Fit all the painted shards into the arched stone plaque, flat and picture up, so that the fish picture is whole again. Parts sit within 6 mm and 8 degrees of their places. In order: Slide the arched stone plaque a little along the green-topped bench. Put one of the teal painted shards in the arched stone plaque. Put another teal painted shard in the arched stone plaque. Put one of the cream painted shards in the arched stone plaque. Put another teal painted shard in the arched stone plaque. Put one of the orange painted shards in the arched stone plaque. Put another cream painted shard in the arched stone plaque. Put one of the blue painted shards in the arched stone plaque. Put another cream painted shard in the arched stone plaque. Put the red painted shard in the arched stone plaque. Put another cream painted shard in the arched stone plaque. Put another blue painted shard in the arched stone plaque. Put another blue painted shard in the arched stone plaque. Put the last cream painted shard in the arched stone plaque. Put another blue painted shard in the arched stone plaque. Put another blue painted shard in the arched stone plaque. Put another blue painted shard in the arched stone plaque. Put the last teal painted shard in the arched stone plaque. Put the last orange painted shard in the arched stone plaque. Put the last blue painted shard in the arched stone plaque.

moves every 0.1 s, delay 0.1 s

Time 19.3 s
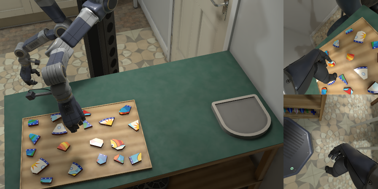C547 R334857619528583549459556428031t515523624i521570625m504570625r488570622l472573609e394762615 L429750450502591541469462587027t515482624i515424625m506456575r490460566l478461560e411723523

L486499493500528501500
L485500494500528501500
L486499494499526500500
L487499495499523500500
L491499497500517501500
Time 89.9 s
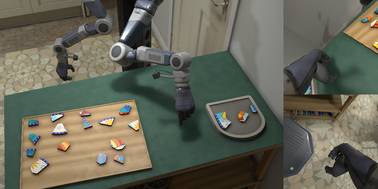C547 R386857627527583550461556427031t515523624i521570625m504570625r488570622l472573609e446762625 L530771472501600500490500599031t515485624i515421626m506456574r490460566l479461559e474743540

L436499487500504500500e474498524
L436499486500504500500e477497522
L436499486500504500500e480495518
L436499486500505501500e482494516
L436500487500505501500e485493513
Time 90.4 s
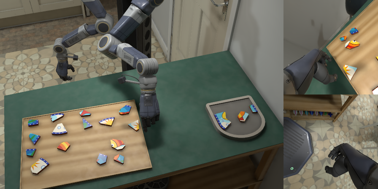C547 R386857627527583550461556427031t515523624i521570625m504570625r488570622l472573609e446762625 L495771464500600500497500600031t515485624i515421626m506456574r490460566l479461559e460742553

L436499486500504500500e486491510
L436499486499504500500e487490506
L437499486499504500500e489489503
L437499487500504500500e491487499
L436499487500504501500e493485495
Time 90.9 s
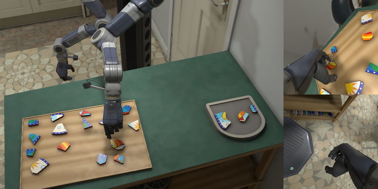C547 R386857627527583550461556427031t515523624i521570625m504570625r488570622l472573609e446762625 L460771456500600500505500600031t515485624i515421626m506456574r490460566l479461559e453737557

L436501486499504501500e495485490
L438502486499504500500e497483486
L441502488500504500500
L447502489500504501500
L461502492
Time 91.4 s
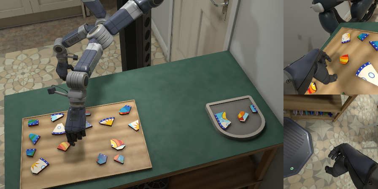C547 R386857627527583550461556427031t515523624i521570625m504570625r488570622l472573609e446762625 L426772449501600500513499599031t515485624i515421626m506456574r490460566l479461559e450728551

L476502495499501501500
L489501498
L497500499
hold
L501499501500501500500
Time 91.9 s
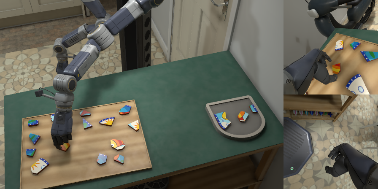C547 R386857628527583550461556427031t515523624i521570625m504570625r488570622l472573609e446762625 L416773447500600500515500599031t515485624i515421626m506456574r490460566l479461559e452723545

hold
hold
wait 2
L502500501
L502500500
L502500500
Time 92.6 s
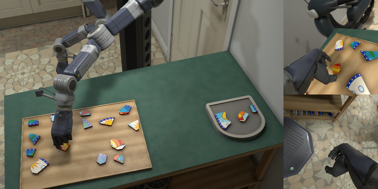C547 R386857627527583550461556427031t515523624i521570625m504570625r488570622l472573609e446762625 L416773447500600500515500599031t515485624i515421626m506456574r490460566l479461559e452723545

hold
hold
hold
L500502501500499500500
L500505501
L501508501
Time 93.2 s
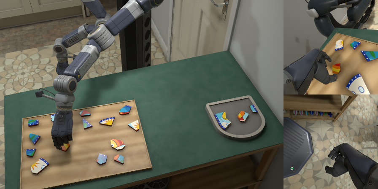C547 R386857628527583550461556427031t515523624i521570625m504570625r488570622l472573609e446762625 L416774446500600500515500599031t515485624i515421626m506456574r490460566l479461559e452723544

L501509501
L500512501
L500513501
L501510501
L501506501t500496500i500504500
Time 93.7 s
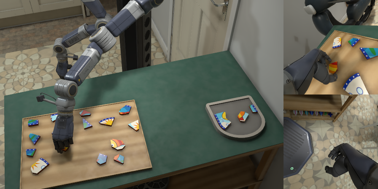C547 R386857627527583550461556427031t515523624i521570625m504570625r488570622l472573609e446762625 L416780446500600500515500599031t515485624i515421626m506456574r490460566l479461559e454725543

L502503501t500488500i500512500
L501501501t500495500i500505499
Lt501491499i501509498m500500497r500500498l500499498
Lt501489498i501512498r500500497l501500497
L501500501i501511498m500500497l501499497
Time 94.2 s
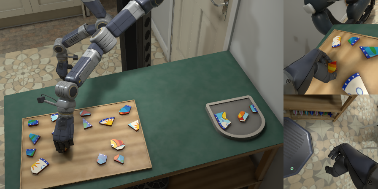C547 R386857628527583550461556427031t515523624i521570625m504570625r488570622l472573609e446762625 L416782446500600500515500599021t515478624i515428625m506456572r490460565l478461558e455725543

Lt501489498m500500497r500500497l501499498
Lt501488498i501511498m500500497r500500497l500500498
Lm500500497l500500498
L501499502m500500497r500500497l500500498
L501495501
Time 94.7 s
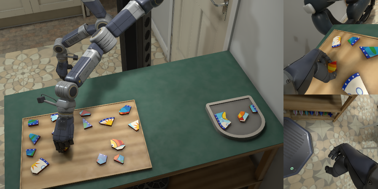C547 R386857628527583550461556427031t515523624i521570625m504570625r488570622l472573609e446762625 L416782446500600500515500599020t515477624i515429625m506456568r490460560l479460554e455725543

L501490501m500500497r500499497l500499498
L501484501
L502481502
L507481503m500499498r499499499l500499499
L516484504e493500509
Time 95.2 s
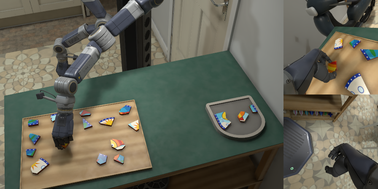C547 R386857628527583550461556427031t515523624i521570625m504570625r488570622l472573609e446762625 L417775447500600500515500599020t515477624i515428625m506456564r491459557l478459552e453724544

L532489508500501500500e492507515
L545494511t500489498r500499499l500500499
L556497514501501500500
L561498514501502500500
L563499515
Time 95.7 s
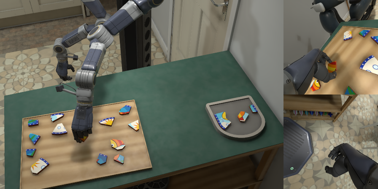C547 R386857628527583550461556427031t515523624i521570625m504570625r488570622l472573609e446762625 L438771452499600500516500599019t515477624i515429625m506455563r490458556l478458551e450730553

L564500515500502499500e507514505
L564500515e508511500
L563499515500502500500
L563499515
L563500515501502500500
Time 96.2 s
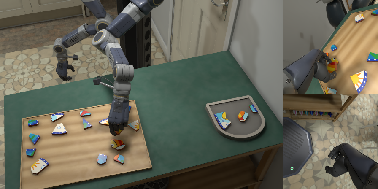C547 R386857627527583550461556427031t515523624i521570625m504570625r488570622l472573609e446762625 L472771460499600500520501598019t515477624i515429625m506455563r490458556l478458551e454738555

L563500515e517506484
L563499515500502499500e518504481
L563499515e521503479
L562499515500501500500
L562499515500502500500
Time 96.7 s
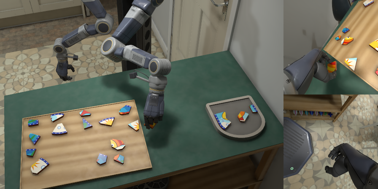C547 R386857627527583550461556427031t515523624i521570625m504570625r488570622l472573609e446762625 L507771467500600500523500597019t515477624i515429625m506455563r490458556l478458551e464741547

L562500515
L562500515501502500500e536497473
L562499515e539494473
L562499515500501500500e543493476
L562499515500502500500e547493480
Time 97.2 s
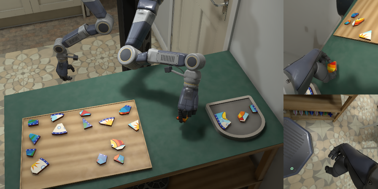C547 R386857627527583550461556427031t515523624i521570625m504570625r488570622l472573609e446762625 L541771475500600501526499597019t515477624i515429625m506455563r490458556l478458551e483741533

L562499516e551492483
L562499516499501499500e552490487
L562500516499501499500
L561501515500502500500
L559502515
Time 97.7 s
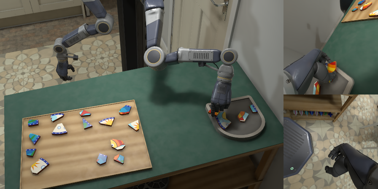C547 R386857627527583550461556427031t515523624i521570625m504570625r488570622l472573609e446762625 L575772483500600500529500596019t515477624i515429625m506455563r490458556l478458551e511736524

L553501514499501499500
L539501511
L524501507
L511500503
L503500502
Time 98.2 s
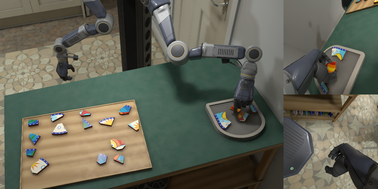C547 R386856627527583550461556427031t515523624i521570625m504570625r488570622l472573609e446762625 L597773488500600500530500595019t514477624i515429625m506455563r490458556l478458551e534731527

hold
L500499502500500500500
hold
hold
hold
hold
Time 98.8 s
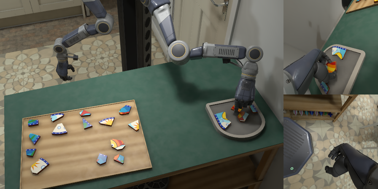C547 R386857627527583550461556427031t515523624i521570625m504570625r488570622l472573609e446762625 L597773488500600500531500595019t515477624i515429625m506455563r490458556l478458551e535730527

hold
L498498501
hold
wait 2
L498501502
L497502502
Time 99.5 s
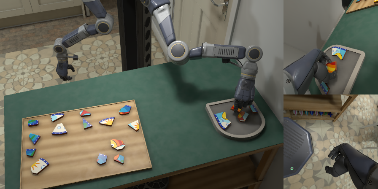C547 R386857627527583550461556427031t515523624i521570625m504570625r488570622l472573609e446762625 L596773488500600500531500595019t515477624i515429625m506455563r490458556l478458551e535730527

L496502502
L497503501
L498504501
L499504501
L499507501e500499499
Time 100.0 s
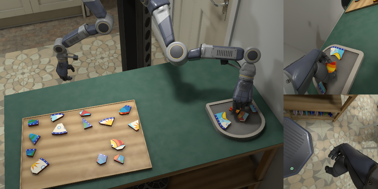C547 R386857627527583550461556427031t515523624i521570625m504570625r488570622l472573609e446762625 L595776489500600500531500595019t515477624i515429625m506455563r490458556l478458551e533732527

L500509502
L500507501
L500504502
hold
L499500501t501492498i501507499
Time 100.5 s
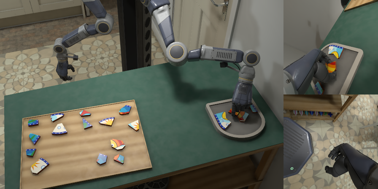C547 R386857627527583550461556427031t515523624i521570625m504570625r488570622l472573609e446762625 L595779489500600500531500595019t515477624i515429625m506455563r490458556l478458551e533732528

Lt500497500i500502500
Lt500501500i500499500
Lt500502500i500498500
Lt500503500i500497500
Lt500504500i500496500
Lt500504500i500498500m500501502r500501502l500501501
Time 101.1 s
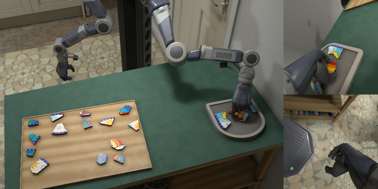C547 R386857627527583550461556427031t515523624i521570625m504570625r488570622l472573609e446762625 L595780489500600500531500595023t514479624i515426626m506455563r490458556l478458551e533733528

Li500499500m500501506r500501504l500501504
Lm500501508l500501503
Lm500501507r500501506l501501505
Lm500500505
Lt501500500m500499503r500501505l500500503
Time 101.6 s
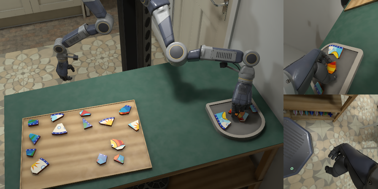C547 R386857627527583550461556427031t515523624i521570625m504570625r488570622l472573609e446762625 L595780489500600500531500595027t514483624i515424626m506457571r490459561l478460555e533733528

Lm500499502r500500502l500500502
Lr500500502
Lm500500501
L500498502l501500501
L500495502
L500491501
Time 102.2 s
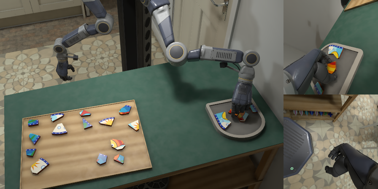C547 R386857627527583550461556427031t515523624i521570625m504570625r488570622l472573609e446762625 L595780489500600500531500595027t515483624i515424626m506456574r490460566l478460559e533733528

L499488501l500501501
L498487501t500504500i500496500
L493487500t500511500i500488500
L484487499500499500500t500511500
L468490498500498500500
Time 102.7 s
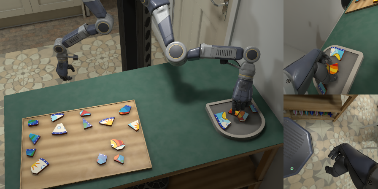C547 R386856627527583550461556427031t515523624i521570625m504570625r488570622l472573609e446762625 L594774489500600500530500595034t515487624i515419626m506456574r490460566l479461560e532731526

L453493496500497500500
L442497495500496500500e444514499
L437499495500495501500e440514504
L436500495500495501500e440514511
L436499494500495500500e441513517
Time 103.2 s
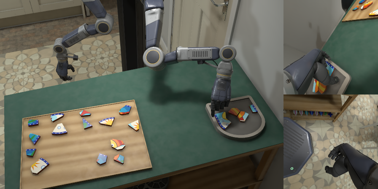C547 R386857627527583550461556428031t515523624i521570625m504570625r488570622l472573609e446762625 L568771486500600500524500597045t515494624i515412626m506456574r490460566l479461560e507738526

L436499494500495500500e443510523
L435499494501495501500e446508528
L435499494501495501500e449506532
L435499494500495500500e452505536
L435500494500495500500e457503539
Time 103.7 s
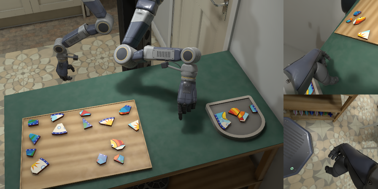C547 R386857627527583550461556427031t515523624i521570625m504570625r488570622l472573609e446762625 L533771482500600500514500599045t515494624i515412626m506456574r490460566l479461560e476743539

L435499494500496500500e462500539
L435499493500496500500e467497539
L435499493500495501500e471495537
L435499494500495501500e475493535
L435500494500495500500e479492531
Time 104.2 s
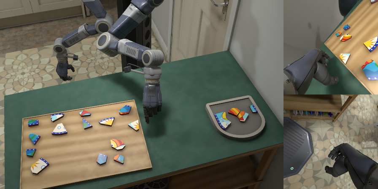C547 R386857627527583550461556427031t515523624i521570625m504570625r488570622l472573609e446762625 L498771478500600500505500600045t515494624i515412626m506456574r490460566l479461560e457743560

L435499493500495500500e482490527
L435499494500495500500e485489521
L436499494500495500500e487488516
L436500494500495501500e489488511
L436499493499495501500e490487505
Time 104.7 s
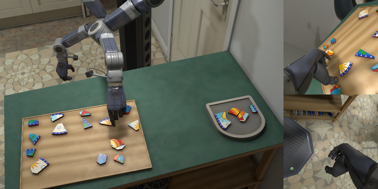C547 R386857627527583550461556427031t515523624i521570625m504570625r488570622l472573609e446762625 L463771474501600501495499600045t515494624i515412626m506456574r490460566l479461560e447738574

L436499493499495500500e491486499
L436501493500495500500e493486493
L437502494500494501500e495486487
L441503494500494501500e497485482
L447503495500496501500e498484478
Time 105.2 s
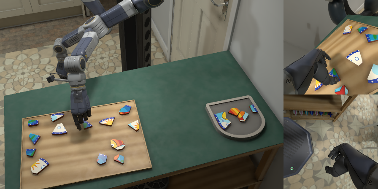C547 R386857628527583550461556427031t515523624i521570625m504570625r488570622l472573609e446762625 L427772470501600500486500599045t515494624i515412626m506456574r490460566l479461560e443730572

L461502497499497501500
L475502499499498501500
L488501500500499501500
L496500500
hold
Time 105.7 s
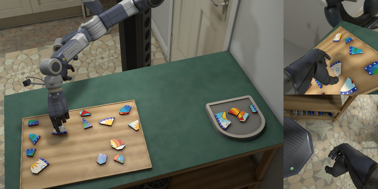C547 R386857628527583550461556427031t515523624i521570625m504570625r488570622l472573609e446762625 L408773468500600500481500598045t515494624i515412626m506456574r490460566l479461560e442724564

hold
hold
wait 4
L502500500
L503500500
hold
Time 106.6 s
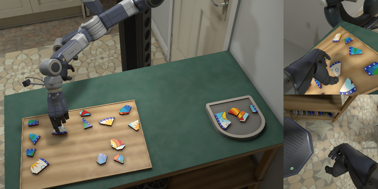C547 R386857628527583550461556427031t515523624i521570625m504570625r488570622l472573609e446762625 L408773468500600500481500598045t515494624i515412626m506456574r490460566l479461560e443724563

hold
hold
L501502501
L501506501
L501509501
L501510500
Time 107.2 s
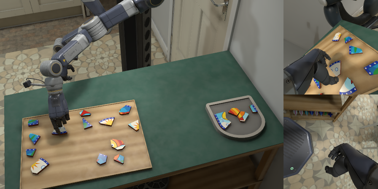C547 R386857628527583550461556427031t515523624i521570625m504570625r488570622l472573609e446762625 L408775468500600500481500598045t515494624i515412626m506456574r490460566l479461560e443725563

L501512500500499500500
L501513501
L502510501500500500500
L502506501t500495500i500503500
L501503500t500488500i500511500
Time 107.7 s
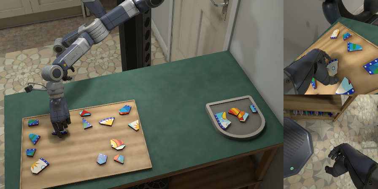C547 R386857628527583550461556427031t515523624i521570625m504570625r488570622l472573609e446762625 L409781468500600500480500598045t515494624i515412626m506456574r490460566l479461560e444727562

Li500511500
L500501501t500498500i500502500
Lt500495499i501505499m500500498r500500498l500499498
Lt501491499i502510499m500500497r500500497l501500497
Lt501490499m500500497r500500497l501500497
Lt501488499i501512499m500500497r500500497l501499497
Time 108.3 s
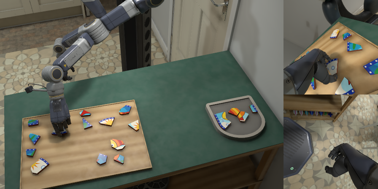C547 R386857628527583550461556427031t515523624i521570625m504570625r488570622l472573609e446762625 L408782468500600500480500598033t515486624i515419625m506456572r490460564l479461558e445728562

Lm500500497r500500497l501500497
L501500501t501488499i501512499m500500497r500500497l500500498
L501496501m500500497r500500497l500500498
L501490501
L501484501m500500497r500499497l500499498
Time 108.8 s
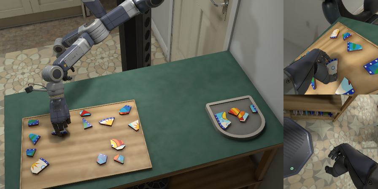C547 R386857628527583550461556427031t515523624i521570625m504570625r488570622l472573609e446762625 L409782468500600500480500598032t515485624i515420625m506456568r490460560l479460554e445728562

L502481501
L508482501t501488498m500500497l500499498
L517484500500501500500m500499498r499499499e496497508
L532489500500502500500e497503513
L546493500500503500500e500509514
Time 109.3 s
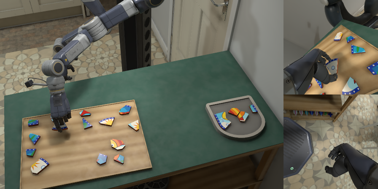C547 R386857628527583550461556427031t515523624i521570625m504570625r488570622l472573609e446762625 L412773468500600500481500598032t515485624i515420625m506456564r490459557l478459551e443726565

L557497500500504499500r500498499l500499500e503513512
L562499500500504500500e504512508
L564500499500504500500e505510503
L564499499500505499500e506509497
L564499500500504499500e507509492
